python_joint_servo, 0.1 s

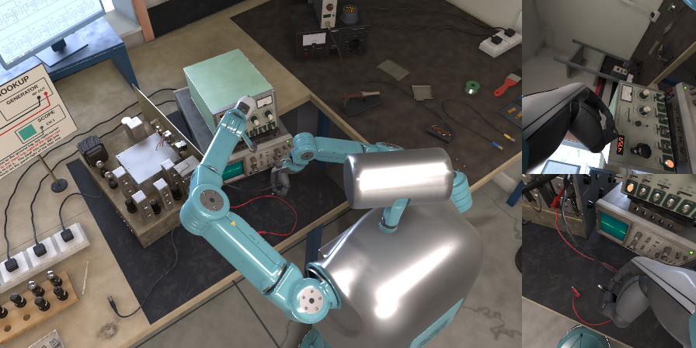R joints 60 17 -57 97 54 -90 81, 461 11 133, -40 44 -80, 88 -8 -48, 0, tips 17 39 105, 19 56 107, 6 45 63. L joints 123 20 -117 79 93 -18 -1, 652 8 363, 57 -11 -81, -37 85 -37, 0, tips 17 -39 106, 19 -51 108, 6 -43 69. Torso joints 360. Base. Camera -236 508 1389, 51 -32 -80, -58 -81 -5
right.servo_j([1.054, 0.296, -0.990, 1.691, 0.947, -1.578, 1.415])
right.gripper.move(0.000)
right.move_thumb(0.017, 0.039, 0.105)
right.move_index(0.019, 0.056, 0.107)
right.move_middle(0.006, 0.045, 0.063)
left.servo_j([2.139, 0.355, -2.038, 1.377, 1.617, -0.307, -0.016])
left.gripper.move(0.000)
left.move_thumb(0.017, -0.039, 0.106)
left.move_index(0.019, -0.051, 0.108)
left.move_middle(0.006, -0.043, 0.069)
torso.move(0.360)
base.move(0.000, 0.000, 0.000)

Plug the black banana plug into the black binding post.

right.servo_j([1.041, 0.307, -0.910, 1.655, 1.013, -1.622, 1.533])
right.move_thumb(0.021, 0.056, 0.095)
right.move_index(0.023, 0.039, 0.096)
left.servo_j([2.067, 0.304, -1.947, 1.253, 1.718, -0.355, -0.246])
left.move_thumb(0.018, -0.041, 0.105)
left.move_index(0.019, -0.049, 0.107)
